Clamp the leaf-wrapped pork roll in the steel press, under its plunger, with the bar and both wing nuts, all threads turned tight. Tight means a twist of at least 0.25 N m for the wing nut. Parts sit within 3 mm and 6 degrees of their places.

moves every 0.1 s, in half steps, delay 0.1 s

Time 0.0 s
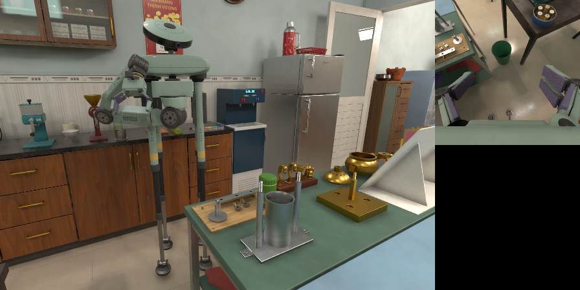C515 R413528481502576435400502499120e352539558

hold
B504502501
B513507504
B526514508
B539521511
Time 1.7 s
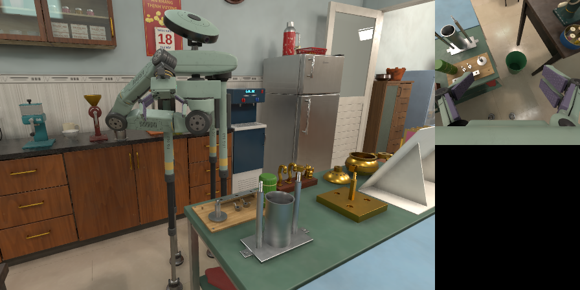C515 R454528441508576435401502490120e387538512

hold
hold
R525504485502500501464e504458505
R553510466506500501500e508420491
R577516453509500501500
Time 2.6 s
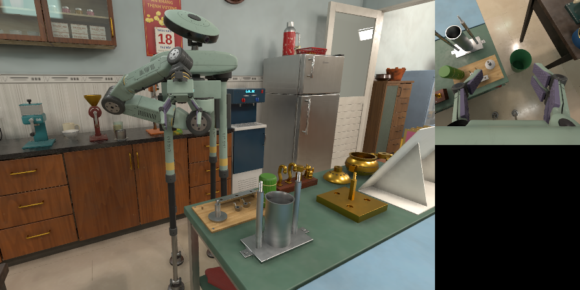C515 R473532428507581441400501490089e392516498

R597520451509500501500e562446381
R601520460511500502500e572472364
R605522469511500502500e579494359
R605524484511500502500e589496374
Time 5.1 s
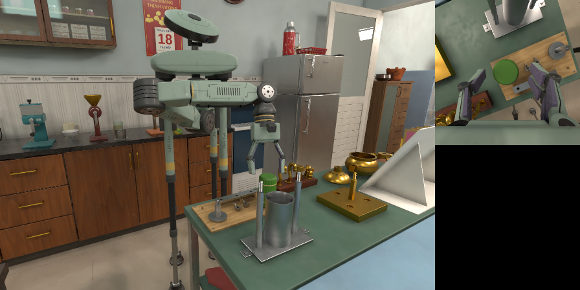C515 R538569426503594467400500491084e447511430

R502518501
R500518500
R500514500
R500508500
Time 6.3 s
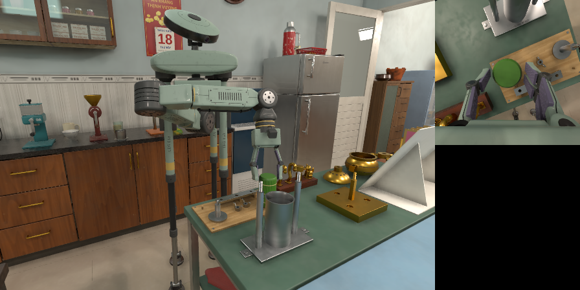C515 R538573426503594467400500491058e448513430

hold
hold
hold
hold
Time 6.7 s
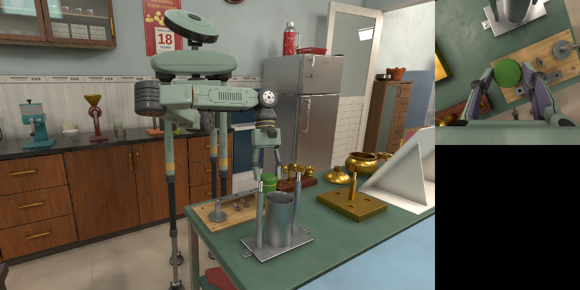C515 R538573426503594467400500491055e448512430

R500468500
R500436500e498482508
R498414492
R494410483
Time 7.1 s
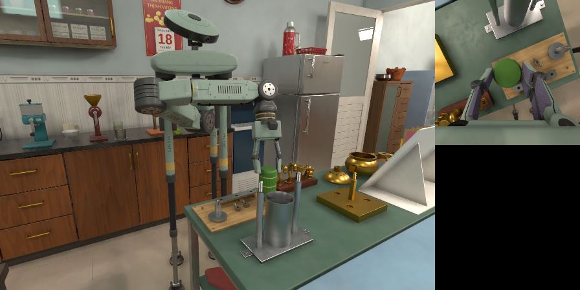C515 R538565426503594467400500491055e447511430

R489410461500510500500
R482414440500520500500
R476420423500526500500
R474430415497526501500
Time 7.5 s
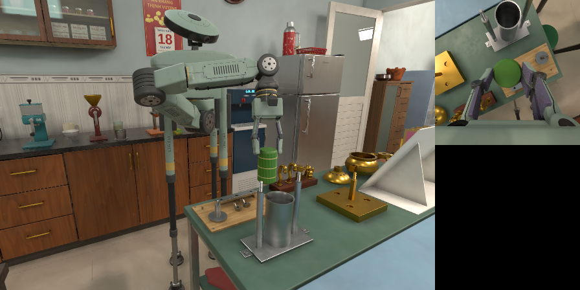C515 R535547417500595468400500501055e446504434

R484446406497524501500
R497460400498520499500
R511478392498516499500e542502483
R521494398497512501500
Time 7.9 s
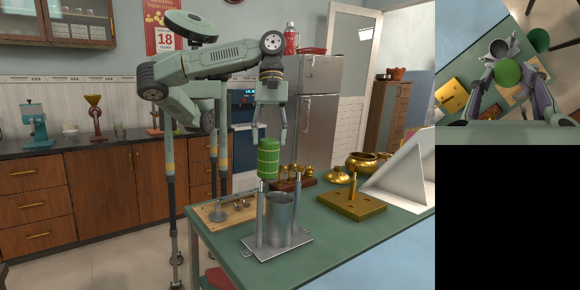C515 R533536394494595468402500518055e451500434

R522508420497508501500
R515516448497504501500
R506518474
R502518492498500499500
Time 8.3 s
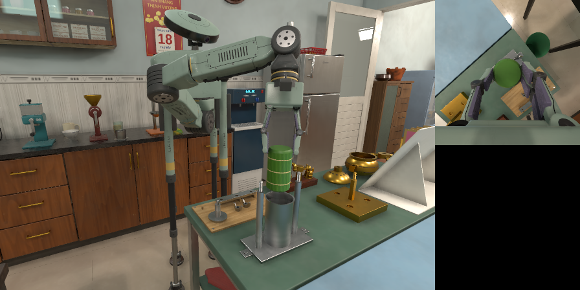C515 R535538382492595468402499522055e457502431

R502512501
R502506501
hold
hold
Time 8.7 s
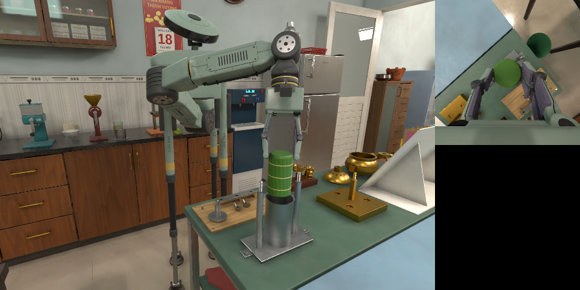C515 R536540382493594468402500522055e457503431

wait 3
R499498502
hold
R499498502
hold
hold
R503512502
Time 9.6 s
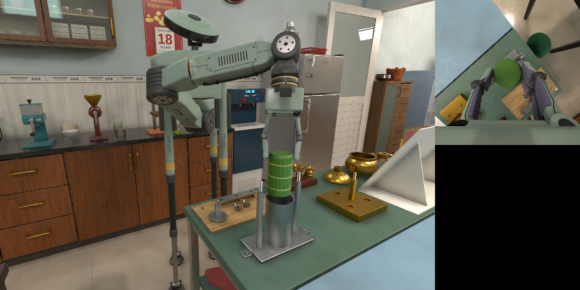C515 R536540382493594468402500522055e457503431

R505530503
R505548503
R502556501
R500560500
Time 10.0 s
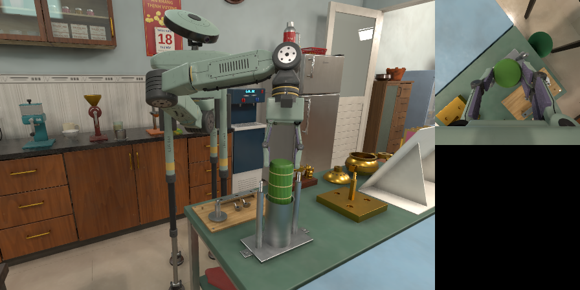C515 R537549382493594468402500522055e456507429

R498558499
R500552500
R500542500
R501530503
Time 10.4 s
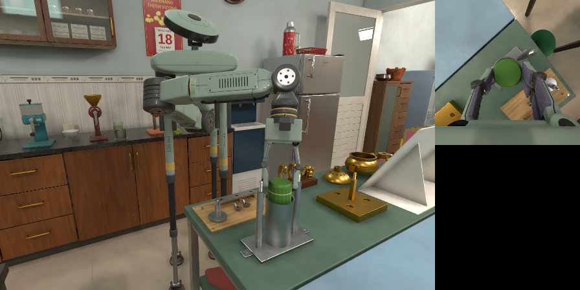C515 R537559382493594468402500522055e455511428

R499520502
hold
R500500500
hold
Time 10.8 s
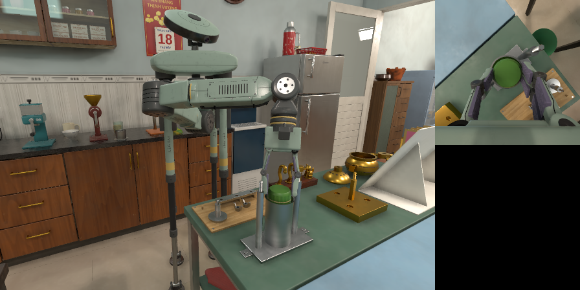C515 R536563382493594468402500522055e454513427

hold
R500500500500500500511
hold
hold
hold
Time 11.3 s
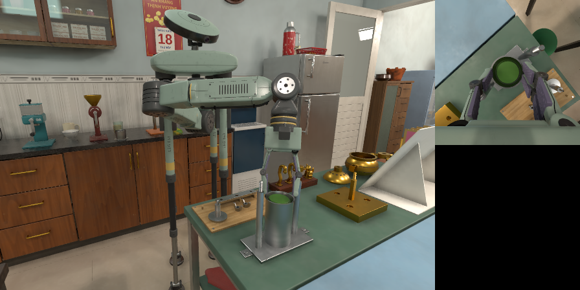C515 R537563382493594468402500522062e454513427

hold
hold
R500468500
R499436502500500500478
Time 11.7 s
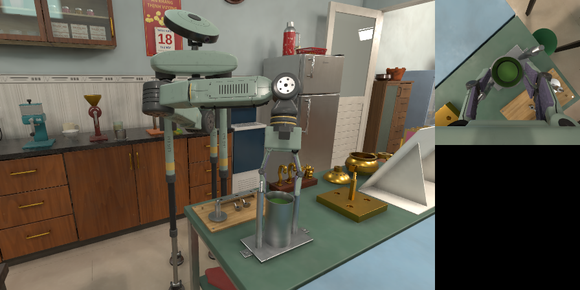C515 R536561382493594468402500522066e455512428

R492414505
R482418510500494500500e488470516
R465446519500482500500e459488518
R452480530500470500500
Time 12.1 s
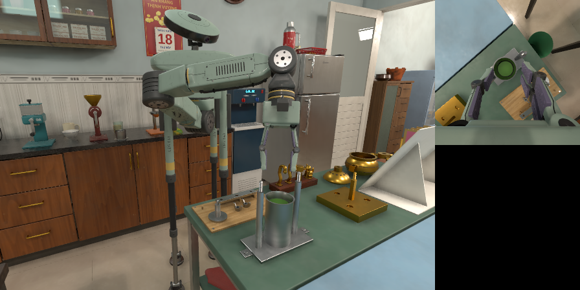C515 R534546384494594467402500519050e454506430

R440504534500462500500
R438512538500460500500
R434516540502462501500
R434516540502462501500
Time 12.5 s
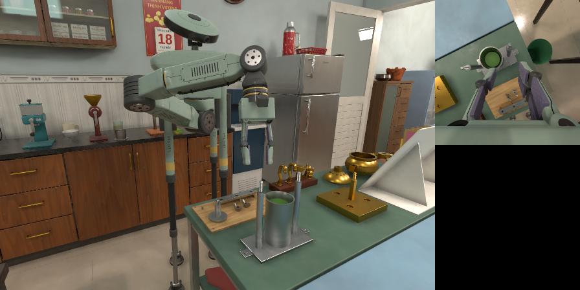C515 R522547391503594466400500492044e438509435

R434516540502462501500
R434518540500460500500
R438520538500462500500
R446524533502464501500
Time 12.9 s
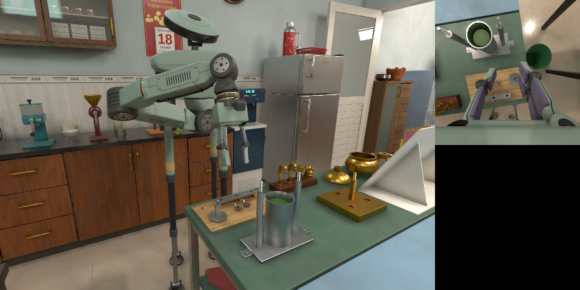C515 R507551401513594468408500462044e417520447

R452536530502468501500
R457548526502474501500e454564533
R469568517502486501500
R482582510502494501500
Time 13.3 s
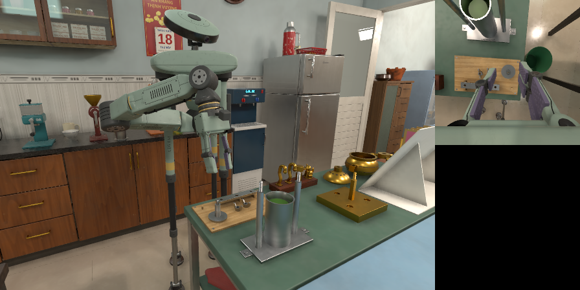C515 R499558406518594471416500446044e409529453

R494576506
R498562503
R500540500
R498524499
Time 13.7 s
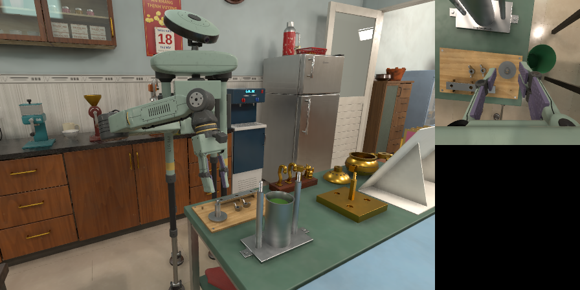C515 R498573407518594472417500445044e405539456

R500512500
R500506500
hold
hold
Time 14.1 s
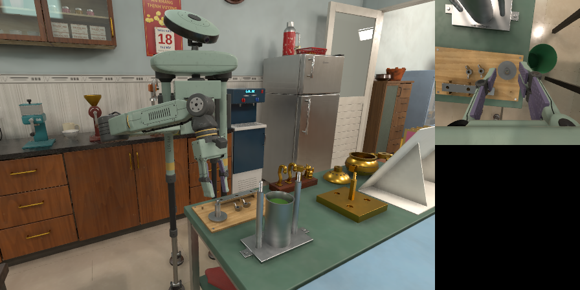C515 R497575407518594472416500445044e405540456

R500500500
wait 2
R502526501
R502550501
R502556501
R500546500
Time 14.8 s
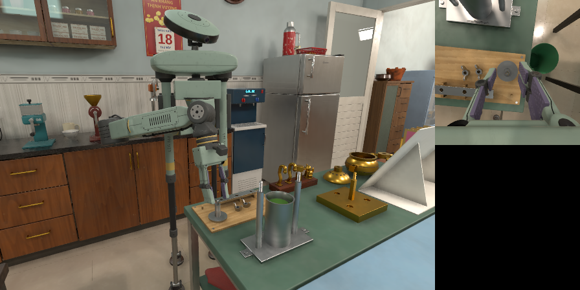C515 R498582407518594472416500445044e405543456

R500536500
R500526500
R500512500
hold
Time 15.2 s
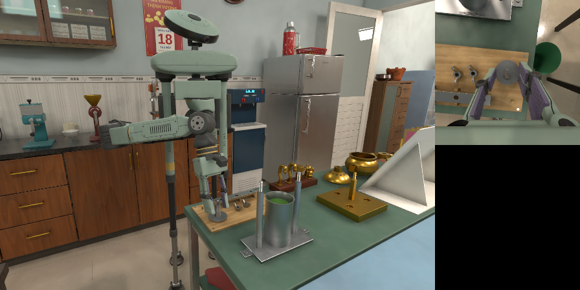C515 R498589407518594472416500445044e404547457

hold
R500500500500500500465
hold
hold
hold
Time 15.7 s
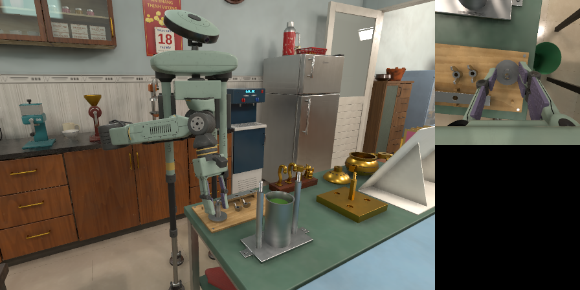C515 R498589407518594472416500445039e404547457

hold
hold
hold
hold
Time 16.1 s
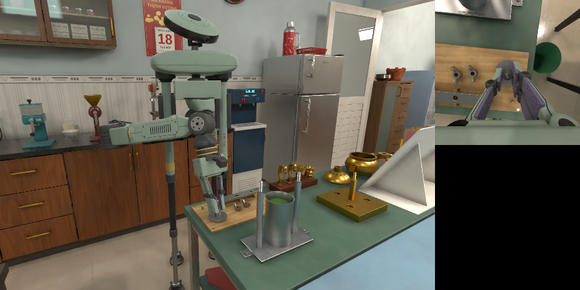C515 R498589407518594472416500445018e404547457

hold
hold
R500468500
R502436501
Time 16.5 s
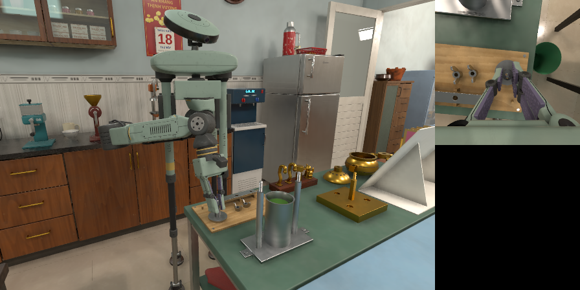C515 R498589407518594472416500445017e404547457

R508414498
R517408494500498500500
R539410486500488500500
R562416479500478500500e552460445
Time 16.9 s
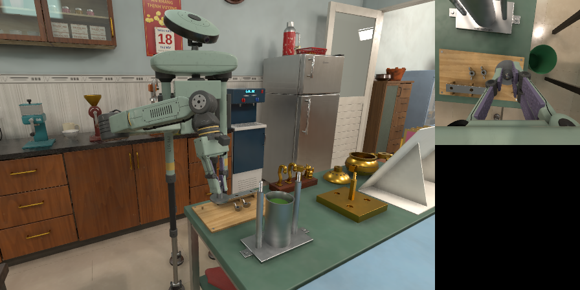C515 R500571406518594473417500444017e406538454

R577426472500472500500
R585430467498472499500
R587444456498474499500
R587458444498478499500
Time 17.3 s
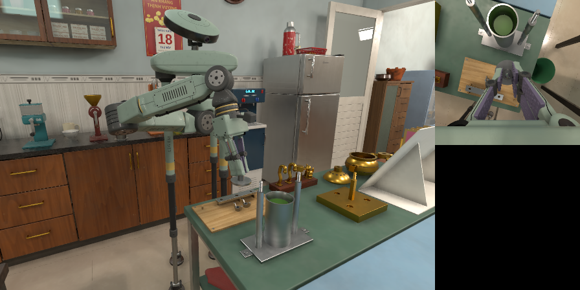C515 R516556400523594477430500429017e419530442

R580480431498482499500
R575494426498486499500
R556508438498492499500
R536516459498496499500
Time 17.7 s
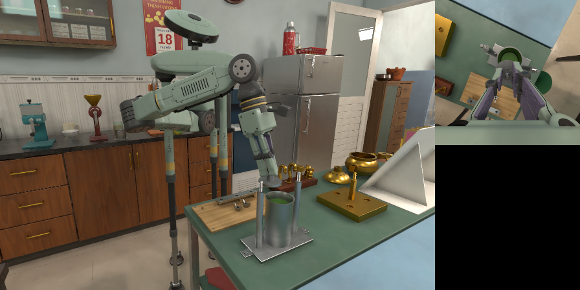C515 R534552384526595481439500420017e440525429

R517520480
R504518493
R498512499
R497506501
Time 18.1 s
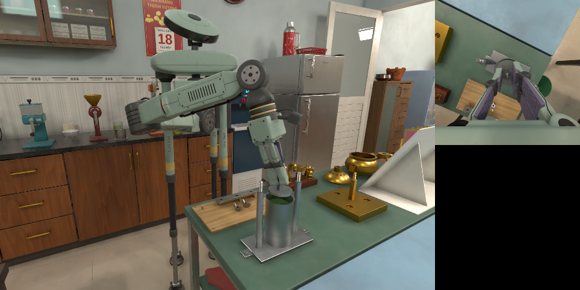C515 R536556382526594480440500420017e441527428

hold
hold
hold
R498508499
R498518499
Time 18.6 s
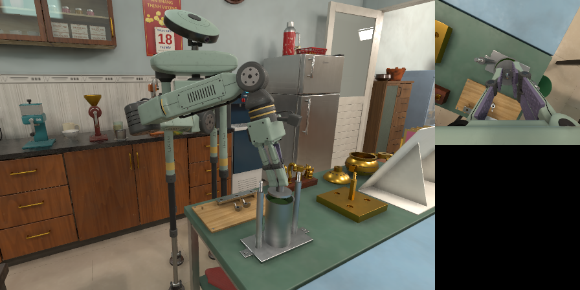C515 R536556382526594480440500420017e441527428

R500524500498500499500
R500522500
R500520500
R500516500
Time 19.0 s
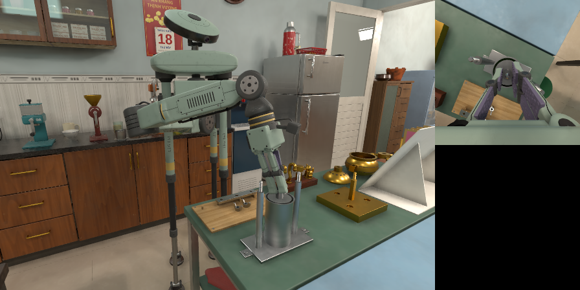C515 R536562381527594479440500420017e440530428

hold
hold
hold
R500500500500500500516
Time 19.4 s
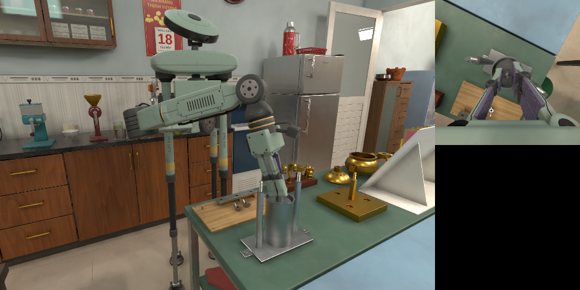C515 R536563382527594479440500420017e440531428

hold
hold
hold
hold
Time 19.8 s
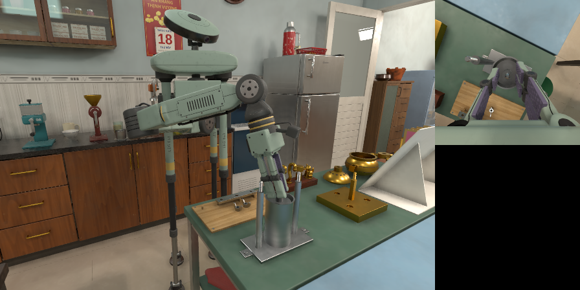C515 R536563382527594479440500420033e440531428

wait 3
R500470500
R499440502500498500511
R495422513501494503500
R489428526501488505500
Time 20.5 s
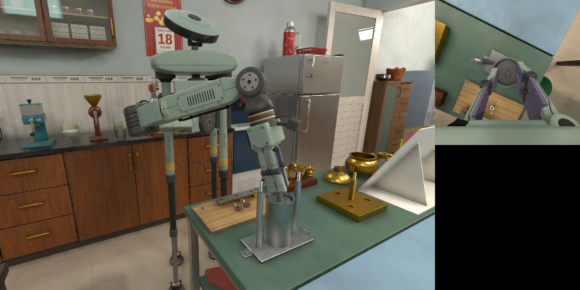C515 R536557382527594479440500420034e440527428

R479464550501470510500e491488507
R467500576501450514500
R460528590502440520500
R457534595502438520500
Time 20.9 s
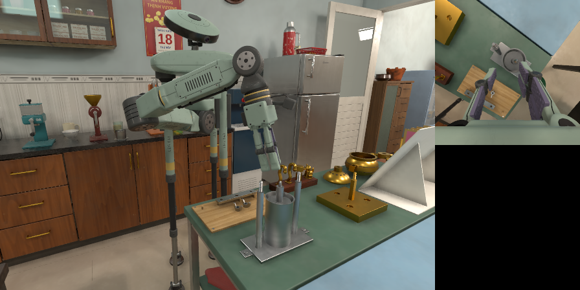C515 R532549392524596485458497409045e438524430

R459536597502438520500e463492522
R458536598504438521500e461482526
R458536598503438523500e466466529
R457538595504438521500e474476524
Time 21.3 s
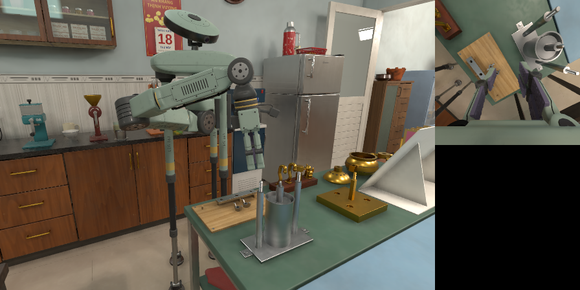C515 R523555411515599494501494400045e431523435

R462542584504438521500e483492513
R468548569503444518500e487486513
R479562550503466511500e486492512
R484572535
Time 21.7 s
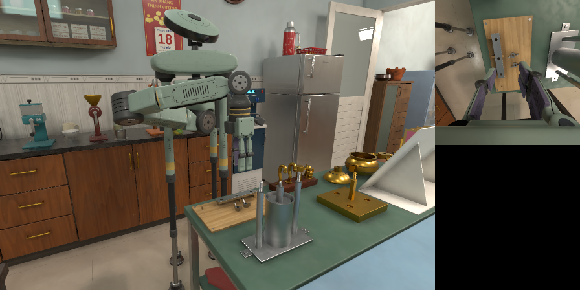C515 R516564429502600499543498410045e426520439

R490570520502496501500
R496558507
R502538501
R502522501
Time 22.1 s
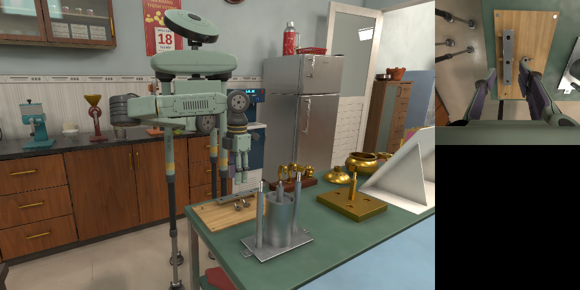C515 R514578433500600500548500412045e424523439

R500510500
R500506500
hold
hold
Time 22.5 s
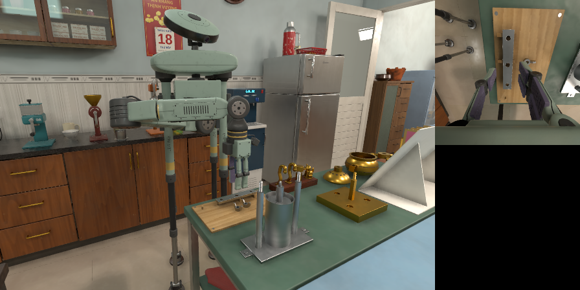C515 R514581433500600500548500412045e424525439

hold
R500520500500502500487
R501542498
R501546498
R501538498
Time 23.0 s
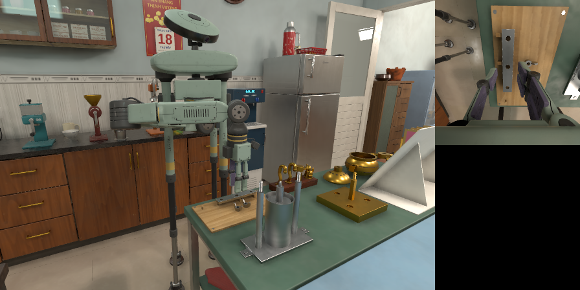C515 R514585433500600500548500412037e424527439

R500526500
R500518500
R500510500
hold
